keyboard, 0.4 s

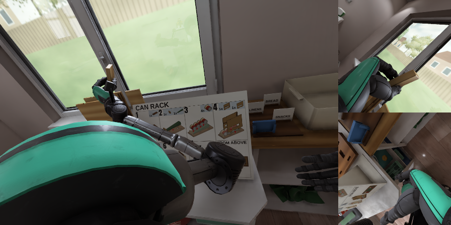R 254 399 227, -95 21 23, 27 92 27, 96, tips 15 -12 123, 21 106 124, 4 106 125, -13 107 122, -28 104 102. L -298 155 576, 12 -14 98, 96 28 -7, 13, tips 14 -32 124, 21 -58 125, 4 -60 125, -13 -54 121, -28 -56 109. Base. Head 63 27. Camera 520, -14 54 83, 97 25 0

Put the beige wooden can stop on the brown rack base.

L> d14 r11 w12 i9 q6 l13 x13
